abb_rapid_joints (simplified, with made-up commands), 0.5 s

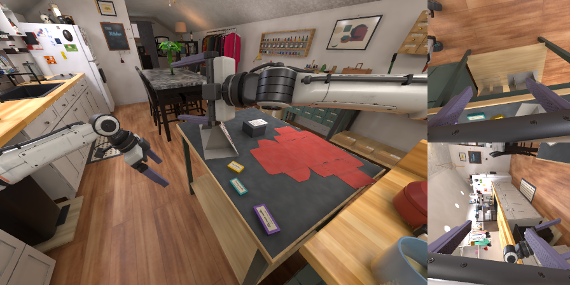R joints 113 31 -100 104 46 -18 -15, 574 94 406, 58 79 -18, -24 -5 -97, 128. L joints 76 49 -74 86 93 -73 -30, 568 210 98, 19 -38 -91, 89 45 0, 128. Torso joints 394. Base. Head 0 34. Camera 158 0 519, 83 0 -57, 0 -100 0
T_ROB_R: MoveAbsJ [112.6,31.5,-99.8,103.8,46.0,-18.4,-15.5], v10, fine, tool0;
T_ROB_R: g_MoveTo 128.0;
T_ROB_L: MoveAbsJ [76.1,49.1,-73.5,85.7,92.7,-73.2,-29.7], v10, fine, tool0;
T_ROB_L: g_MoveTo 128.0;
Set_torso [393.7];
Set_base [0.0,0.0,0.0];
Set_head [-0.1,34.4];

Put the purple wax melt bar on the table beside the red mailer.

T_ROB_R: MoveAbsJ [105.3,37.3,-96.2,108.7,66.4,-49.2,22.0], v400, fine, tool0;
Set_base [-0.1,0.0,0.0];
